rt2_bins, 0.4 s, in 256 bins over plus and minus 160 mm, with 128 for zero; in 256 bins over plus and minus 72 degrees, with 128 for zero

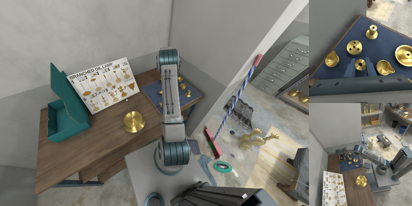R 553 -353 88, -40 -40 -83, -71 71 0, 25. Base. Head -25 52. Camera -8 118 678, 56 -26 -79, -42 -91 0

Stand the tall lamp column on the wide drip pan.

0 125 137 162 128 128 128 254 128 128 128 128 128
